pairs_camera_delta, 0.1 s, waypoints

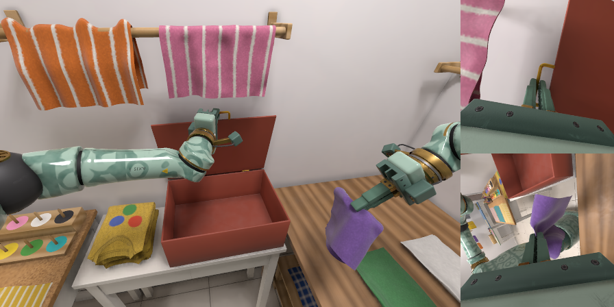R 276 112 412, -71 63 31, 69 54 48, 3. L -44 -117 579, 18 -65 74, -3 75 66, 7. Base. Head 0 34. Camera 661, 0 -82 -57

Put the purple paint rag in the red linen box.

R: position x=+0 y=+1 z=+0 rotation rx=+0.1 ry=+0.0 rz=+0.1 grip=-2 | L: position x=+0 y=+0 z=-2 rotation rx=+0.5 ry=+0.1 rz=-0.6 grip=+9 | base forward=+0 left=+0 turn_left=+0.1 | head pan=+0.1 tilt=+0.2
